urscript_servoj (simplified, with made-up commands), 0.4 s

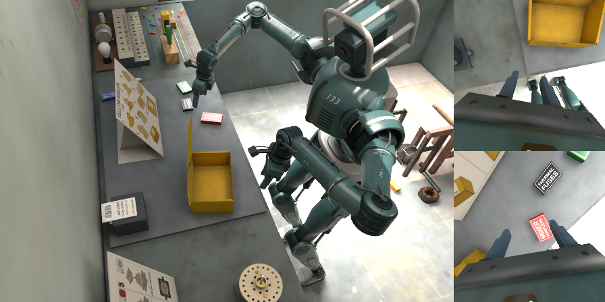R joints 114 60 -121 103 89 -74 78, 483 -339 149, 15 -10 -98, -59 -81 -1, 80. L joints 111 58 -100 133 92 -79 53, 373 179 211, 23 -10 -97, -37 -93 1, 44. Torso joints 430. Base. Camera 684 850 1148, -18 -65 -74, -97 24 2
right: servoj([1.9892, 1.0423, -2.1178, 1.7985, 1.5520, -1.2982, 1.3604])
right: rq_move(69)
left: servoj([1.9304, 1.0157, -1.7396, 2.3161, 1.6020, -1.3804, 0.9229])
left: rq_move(153)
set_torso([0.430])
set_base([0.000, 0.000, 0.0000])

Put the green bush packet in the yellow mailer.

right: servoj([1.9855, 1.0637, -2.1187, 1.7722, 1.5490, -1.3031, 1.3587])
left: servoj([1.9306, 1.0135, -1.7393, 2.3160, 1.6023, -1.3807, 0.9248])
set_base([0.000, 0.000, 0.0001])
